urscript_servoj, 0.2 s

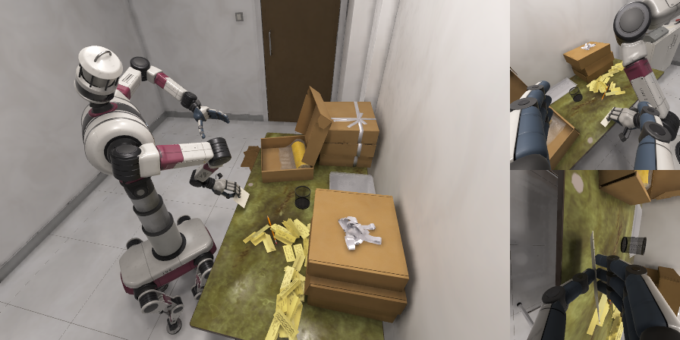R joints 74 -2 37 96 -146 -92 159, 463 -112 74, 71 -39 -58, 51 -28 81, 0, tips 0 -7 144, 23 8 146, 0 7 146, -23 6 146. L joints 115 51 46 120 26 -18 -48, 467 48 418, 18 -92 -34, -96 -8 -28, 126, tips 0 76 145, 23 -74 147, 0 -74 147, -23 -74 147. Torso joints 334. Camera 106 -1087 1078, 34 69 -64, 86 -51 -9
servoj([1.2989, -0.0344, 0.6415, 1.6719, -2.5482, -1.6108, 2.7760]) # right
rq_move(255) # right
set_thumb([0.000, -0.007, 0.144]) # right
set_index([0.023, 0.008, 0.146]) # right
set_middle([0.000, 0.007, 0.146]) # right
set_ring([-0.023, 0.006, 0.146]) # right
servoj([2.0067, 0.8979, 0.8016, 2.0952, 0.4510, -0.3063, -0.8420]) # left
rq_move(0) # left
set_thumb([0.000, 0.076, 0.145]) # left
set_index([0.023, -0.074, 0.147]) # left
set_middle([0.000, -0.074, 0.147]) # left
set_ring([-0.023, -0.074, 0.147]) # left
set_torso([0.334])

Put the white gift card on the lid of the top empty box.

servoj([1.3980, 0.0576, 0.6667, 1.7925, -2.5224, -1.5422, 2.7471]) # right
set_thumb([0.000, -0.001, 0.141]) # right
set_index([0.023, 0.004, 0.145]) # right
set_middle([0.000, 0.003, 0.144]) # right
set_ring([-0.023, 0.003, 0.144]) # right
